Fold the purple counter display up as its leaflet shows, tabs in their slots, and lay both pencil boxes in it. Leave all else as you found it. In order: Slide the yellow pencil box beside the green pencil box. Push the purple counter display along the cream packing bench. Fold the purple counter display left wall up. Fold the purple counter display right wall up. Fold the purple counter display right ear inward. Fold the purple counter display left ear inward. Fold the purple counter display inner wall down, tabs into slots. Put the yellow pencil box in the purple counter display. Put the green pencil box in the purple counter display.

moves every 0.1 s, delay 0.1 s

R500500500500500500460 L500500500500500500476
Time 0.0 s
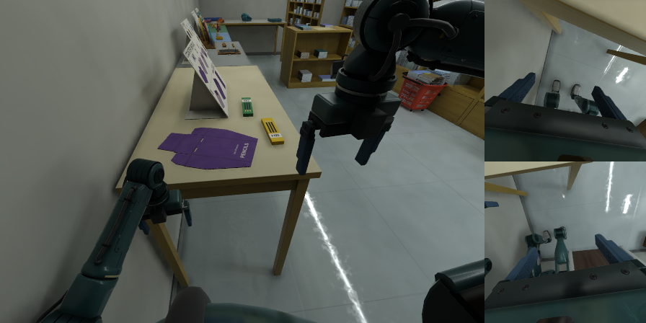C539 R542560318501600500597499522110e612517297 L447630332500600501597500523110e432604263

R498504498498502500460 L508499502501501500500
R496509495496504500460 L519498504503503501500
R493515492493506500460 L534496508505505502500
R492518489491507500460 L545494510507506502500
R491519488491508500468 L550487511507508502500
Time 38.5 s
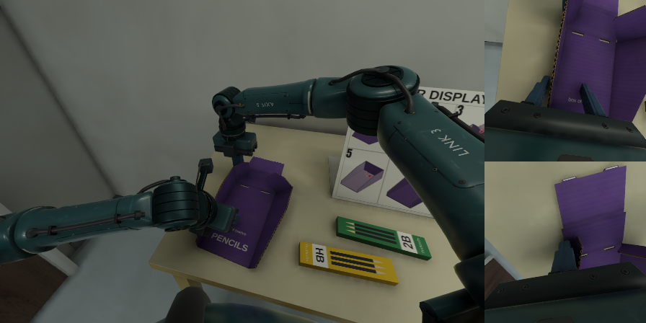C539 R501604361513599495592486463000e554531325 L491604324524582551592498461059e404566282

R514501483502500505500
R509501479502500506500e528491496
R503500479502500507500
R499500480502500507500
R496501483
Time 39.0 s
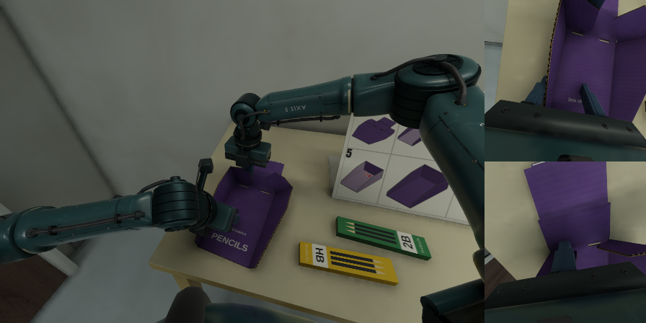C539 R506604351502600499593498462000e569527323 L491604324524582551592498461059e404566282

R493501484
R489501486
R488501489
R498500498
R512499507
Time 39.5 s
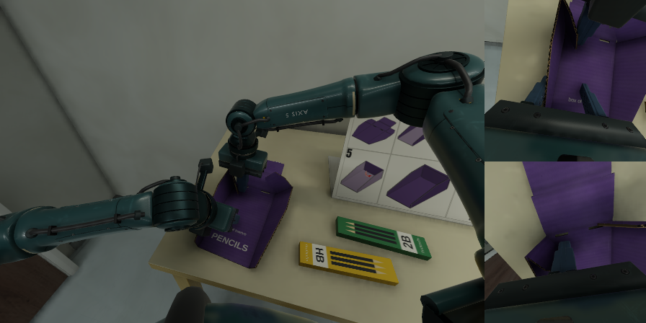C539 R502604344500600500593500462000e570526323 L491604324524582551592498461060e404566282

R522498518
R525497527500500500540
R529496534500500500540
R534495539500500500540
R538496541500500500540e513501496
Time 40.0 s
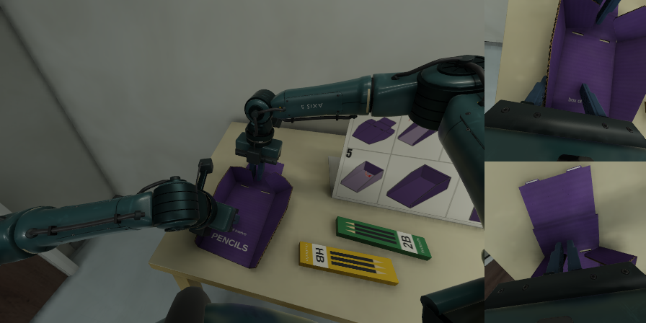C539 R514602356500600500593500462014e576527322 L491604324524582551592498461060e404566282

R539497541500500500540
R536501539500500499540
R531506535500500498532
R521510526500500498500
R512512516499500498500
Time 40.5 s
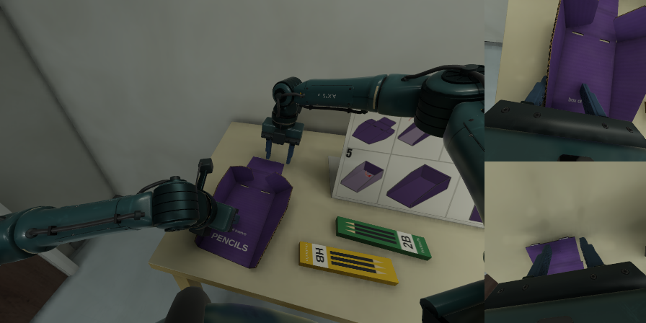C539 R532602375501600499593499462059e580530321 L491603324524582551592498461060e404566282

R505513507
R501512502500500499500
R500507500
R499503500
hold
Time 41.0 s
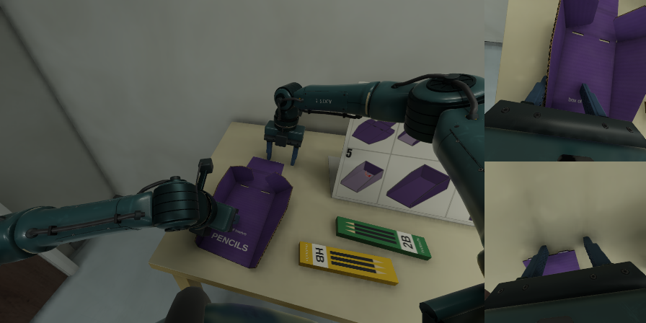C539 R534606378503600499593497462068e577533322 L491603324524582551592498461060e404566282

hold
R499503498
R498503497500499500500
R498503495
R498502494499499499500
R498499495
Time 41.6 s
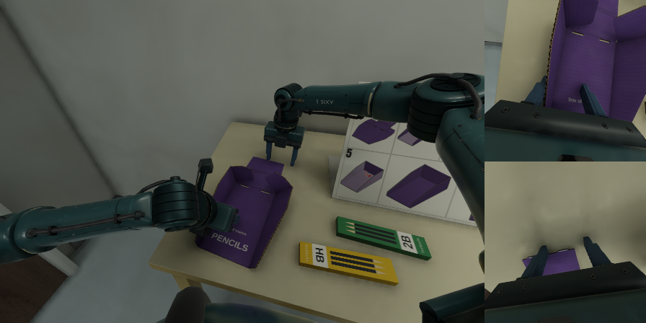C539 R533606377503600500593498462069e578533322 L491603324524582551592498461060e404566282

R498496495
R497491494
R496488493
R495487492
R495488491
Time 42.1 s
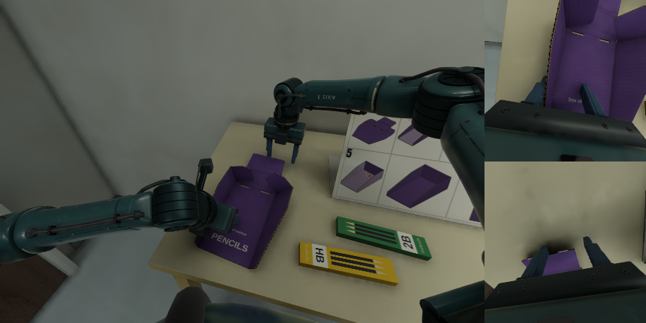C539 R533602376504600501592497462068e579530321 L491603324524583551592498461060e404566282

R495489490
R495491489
R494494489
R494498489497498501500
R495506489493498503500
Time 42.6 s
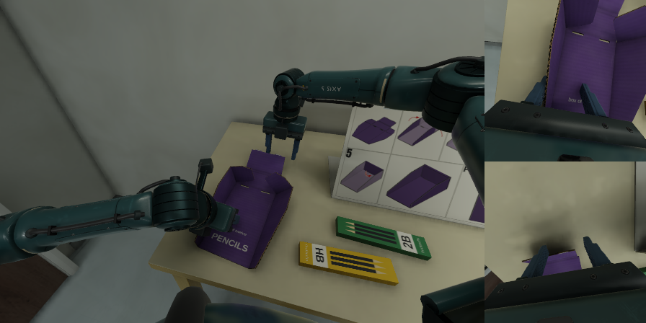C539 R531596372503600500592497462068e581527320 L491603324524582551592498461060e404566282

R496514490488499504500
R496519490485499505500
R495519489485499506500
R495515487488499506500
R495516483490499505500
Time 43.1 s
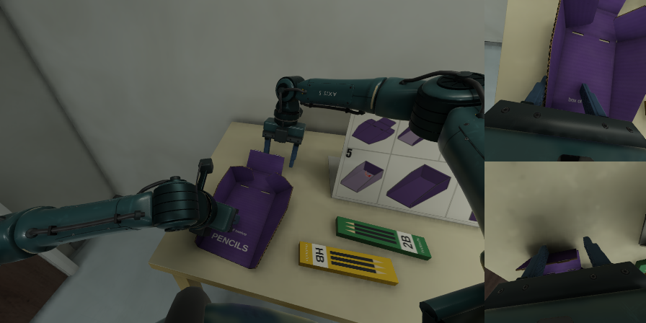C539 R529600368494598481593499462068e579532322 L491604324524582551592498461060e404566282

R501509484495501507500e516504495
R507497487500502510500e528497490
R512491488505503511500
R513490489508504511500
R512488489510504510500
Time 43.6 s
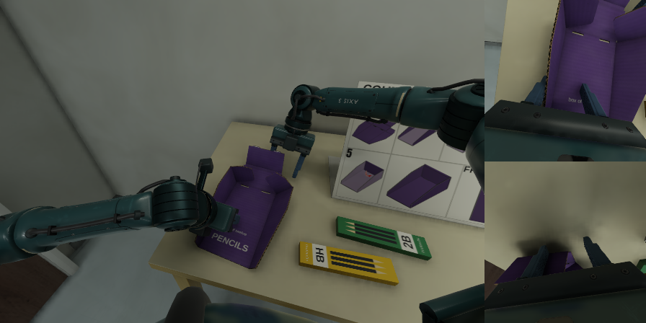C539 R532601360479596480591512460069e590534318 L491603324524582551592497461060e404566282

R509488488511503509500
R504488487511502508500
R500489486512501507500
R496489484513501506500
R493490482513501506500
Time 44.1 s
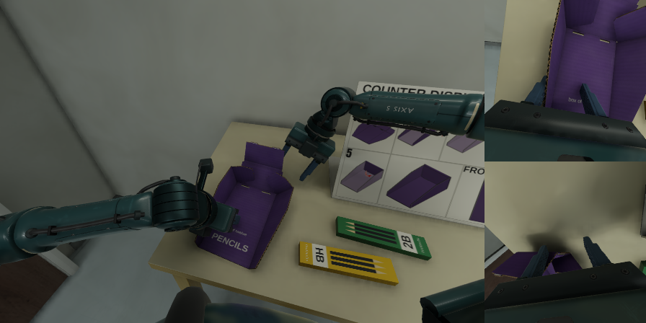C539 R534595353464593501586534461068e608533305 L491603324524582551592497461060e404566282

R491492481512500505500
R491494480510500503500
R491496480506500502500
R492499483
R495500490
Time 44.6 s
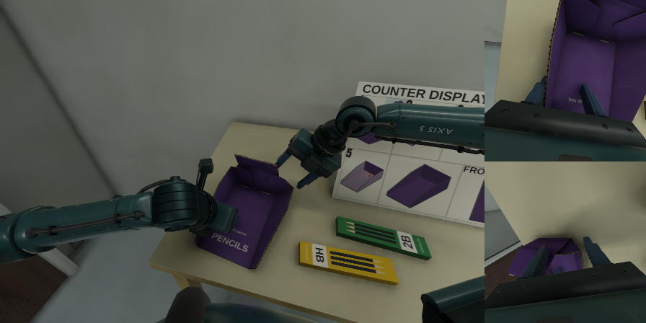C539 R530591342458589518582546467068e617533296 L491603324524582551592497461060e404566282

hold
R499502500
hold
R498502500
R493501498499500499500 L499513501
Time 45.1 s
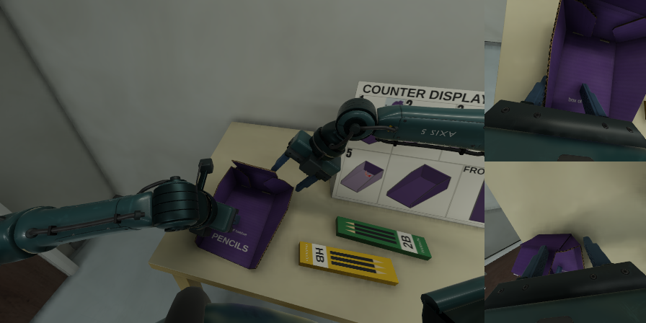C539 R529591340457589517582546467069e617533296 L491603324524582551592497461060e404566282

R485500496499500497490 L500513501499499504496
R480500497498500495500e481489520 L501513500
R479500499497500494500 L501513500498500504494
R480501500496500493500 L501513500
R482502500496499492500 L500513501499499504496
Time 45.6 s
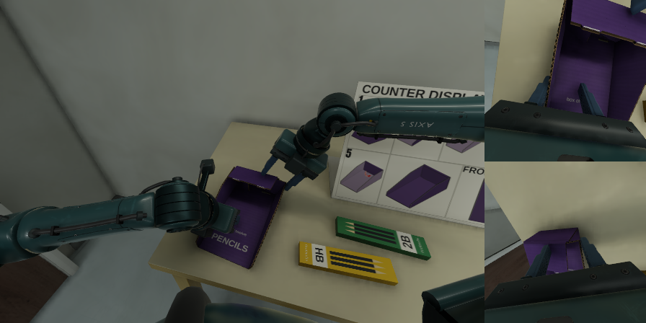C539 R521590339464592515585539465058e611530303 L491604324524583551592498461053e405567282

R487504499496499492500
R491505496496500493500 L499513501
R493506493497500494500 L499513501498500503500
R494507491497500495500
R494509491497500495500
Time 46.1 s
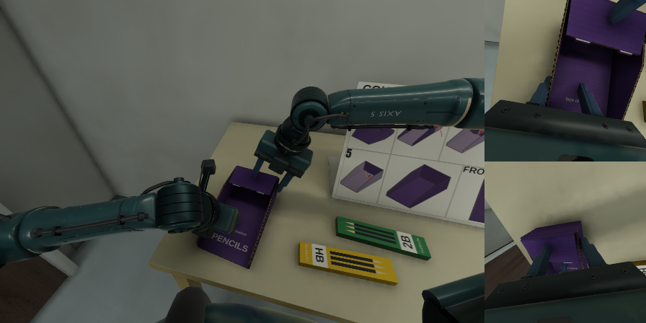C539 R517591337476596511589527464059e601526310 L492604324524583551592498461050e405567283

R495510493497500495500
R496510496497500495500
R498511499496500494500
R499512502497500493500
R500513505499500493500
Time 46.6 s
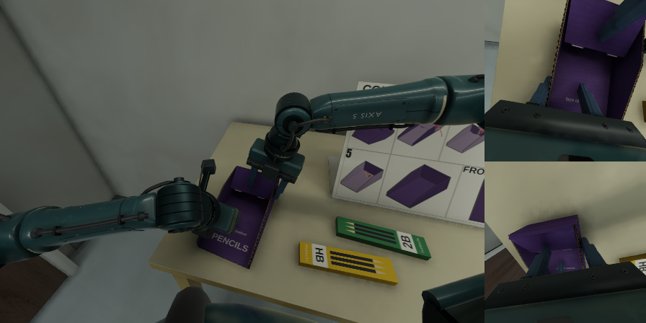C539 R515595334486599506591516463059e595525314 L492604324524582551592498461050e405567283

R501514507500500494500
R502514508500500494500
R503512509500500495500
R503508510501500496500
R503505511501501496500
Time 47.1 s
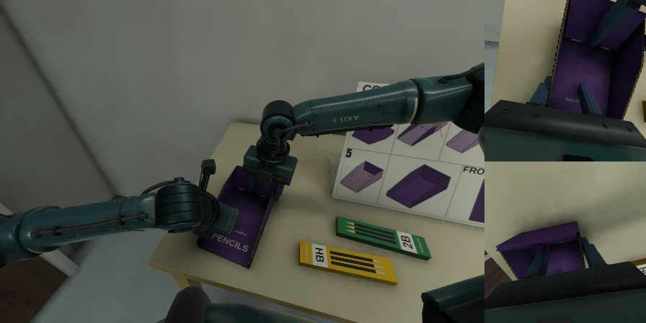C539 R516600337497600506593505463059e589526317 L492604324524582551592498461050e405567283

R503502511501501496500
R503499512502500496500
R504498513502500497500
R504505511502501498500e496497501
R503514509
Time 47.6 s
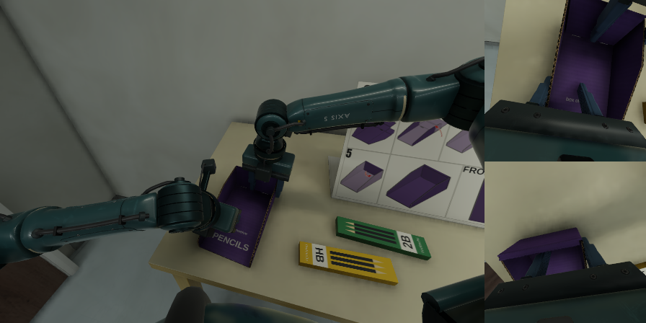C539 R517600340503600507593500464059e585525319 L492604324523582552592498462050e405567283

R502519507
R501520506
R501513505
hold
hold
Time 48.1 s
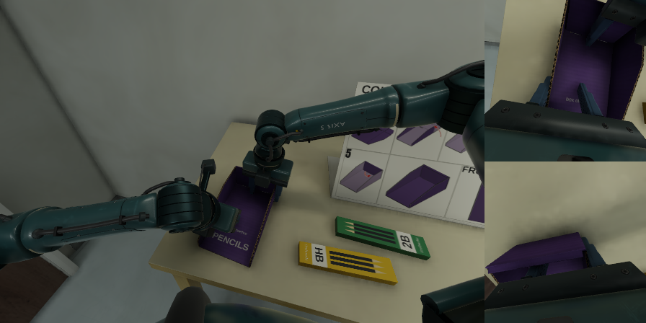C539 R517606341502600508593501463058e584527320 L492604324523582552592498462050e405567283

hold
L498504499495504498500
L496494499493507493500
L494483501490509490500e480487491
L493474507488509490481
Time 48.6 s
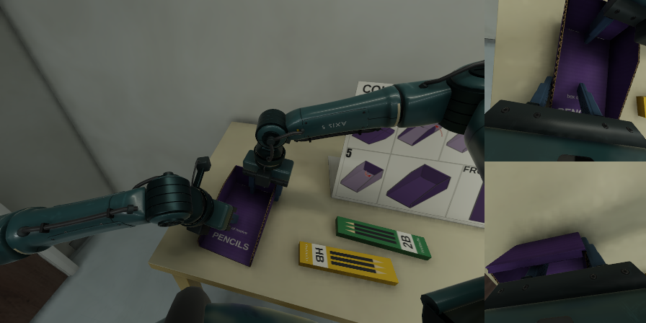C539 R517605341501600508593502463058e585527319 L491602323532583545589489457049e402567281

L494474517486508490500
L497477525484507491500
L504482532483507492500
L511486536483506493500
L515491537482504494500
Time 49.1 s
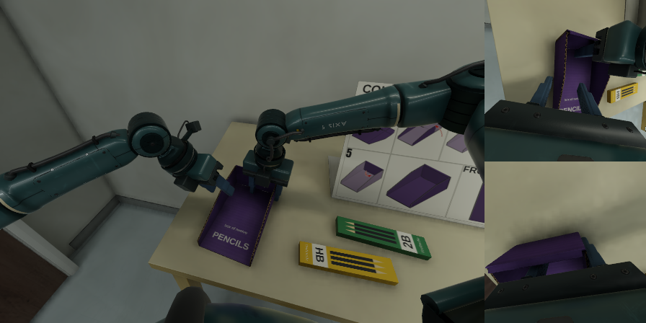C539 R517605341502600508593502463058e585527319 L490590334550585517579463451049e400559282

L516496536481502496500
L515500534482501500500
L514502531484500503500
L511504524486500505500
L509506517488499505500
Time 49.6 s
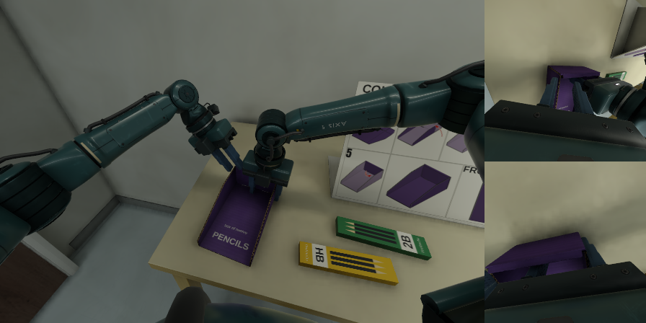C539 R517605341501600508593502463058e585527319 L498588351553584488576447463030e424554295

L506509510493499504500
L504513504
R502508502 L502516501
R502507503 L502517500
R502505503 L502519500
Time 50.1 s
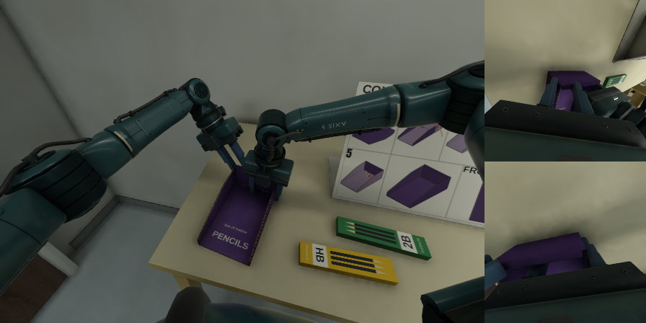C539 R518606341502600508593501463058e585527319 L500590354550584481578446468031e439551299

R502502504 L502521500
L502522500
R502502504
hold
R502502504
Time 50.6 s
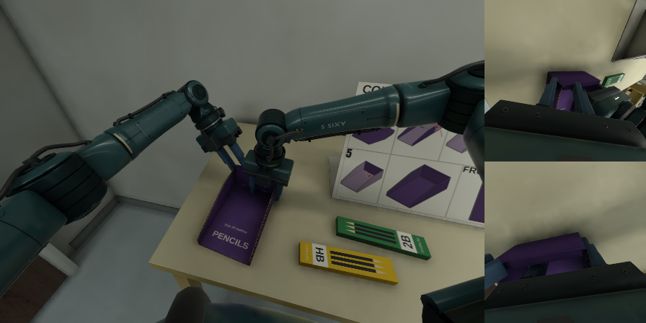C539 R518605341502600508593501463059e585527320 L500591354552583480577444468031e438552299

L502521500
R502501504 L502517500
R502500505 L502512500
R503498506 L502511500
R503496507
R503494508
R502492507
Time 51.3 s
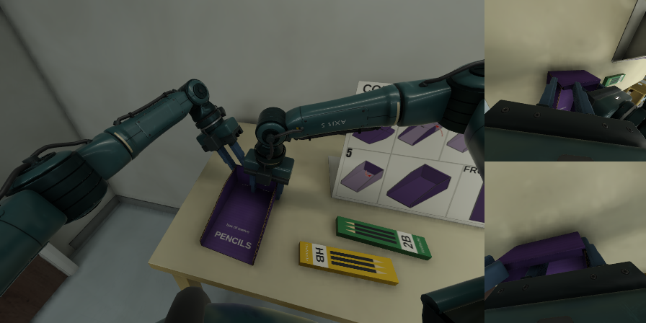C539 R518605342503600507593500463059e585527319 L500590354551584480577445468031e438551298

R501493507
hold
hold
R500503505502497500500
R500508504502493500500
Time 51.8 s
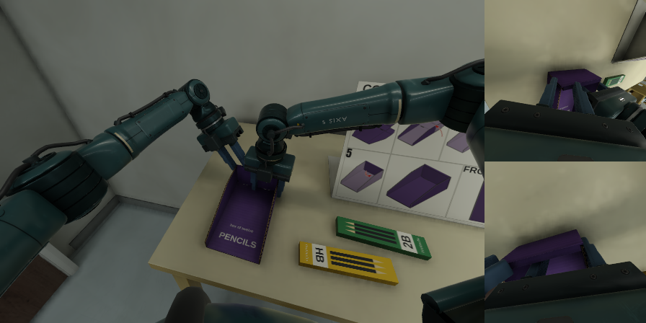C539 R519604342503600507593499463059e585526319 L501590354551584481578446468031e438551298

R500512504501494500500
R500512503 L499510498
R500511502 L498502498500496502500
L497494497501493501500
L492492490506494500500e461505493
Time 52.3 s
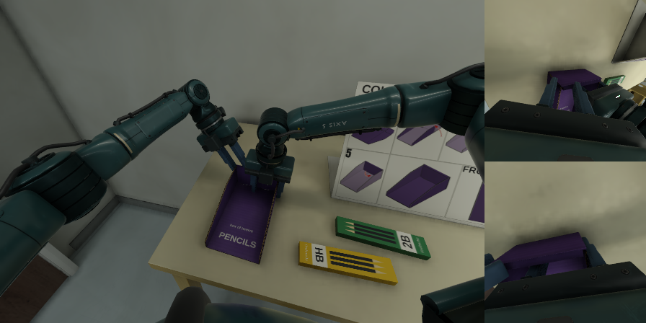C539 R519605343502600508595501470059e585528319 L500590354551584482579446470030e437552298

L488494482511498499500e449507487
L484499473514499499529
L483501467516499501500
L484505464518498503500
L486510464518498505500
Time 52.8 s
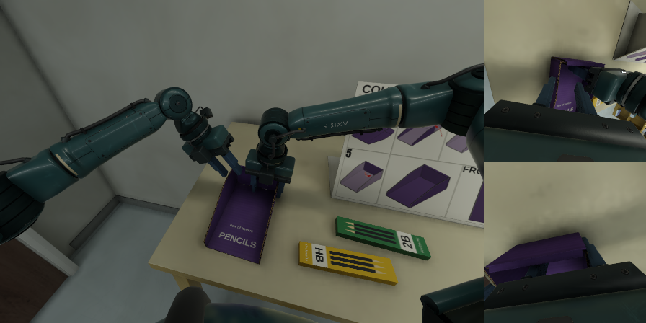C539 R519606343501600509595501470059e586528319 L495588343552586502580453464042e413556291

L490516467517497506500
L495521472516495508500
L501523480515494510500
L504523488513493512500
L506520494511493512500
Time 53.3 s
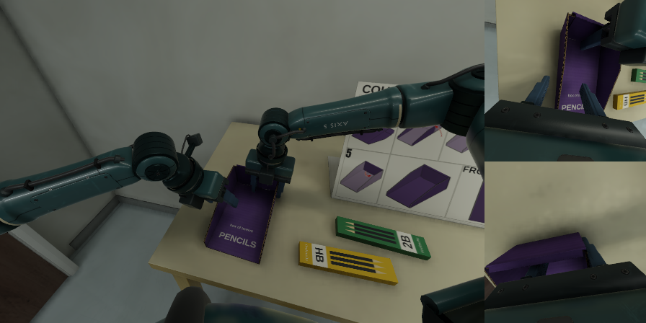C539 R519606343501600509595502470059e586528319 L491596327539586533588476459059e400559282

L506516499510493511500
L506514501508493509500
L504516501506495507500
L501515501503497504500e510504504
Le504500502
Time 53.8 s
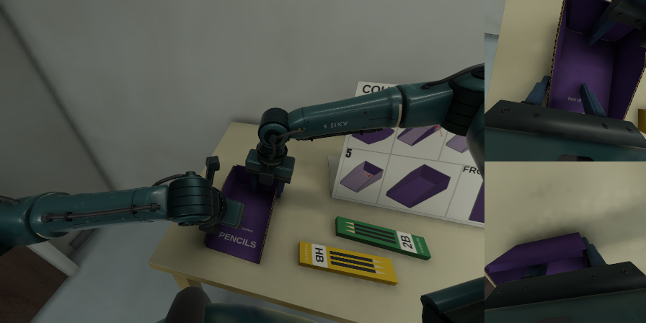C539 R519606343501600509595502470059e586528319 L494604325519584551595498468058e409562287

L500512502499499502500
hold
hold
hold
L500513502498500502497
L501513501498500502490
